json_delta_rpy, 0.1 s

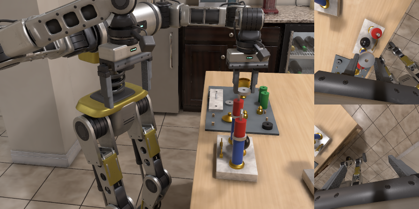R 393 -320 366, 0 0 -100, 0 -100 0, 110. L 492 66 268, -1 0 -100, -76 -65 0, 40. Camera 886 -790 668, -59 68 -44, 76 65 -3

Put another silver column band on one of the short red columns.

{"left": {"position": {"x": 6.5, "y": -12.8, "z": -2.3}, "grip": 0.28}}
